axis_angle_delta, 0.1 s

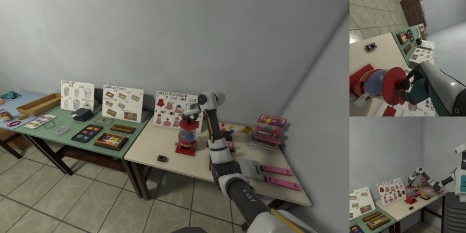R 605 -267 254, 41 -17 -90, 38 93 0, 23, tips 15 21 124, 15 73 126, 6 44 74, -10 41 65, -21 40 59. Base. Camera 90 -28 681, 78 -22 -59, -27 -96 1

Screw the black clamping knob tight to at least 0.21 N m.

position: 0.0 -0.2 -0.1; rotation: 0.00 -0.09 1.00 27.1; gripper: 2.3; thumb: 0.0 0.0 0.0; index: 0.0 -0.1 0.0; middle: 0.0 0.0 0.0; ring: 0.0 -0.1 0.1; little: 0.0 0.0 0.0
base: 0.0 0.0 0.0
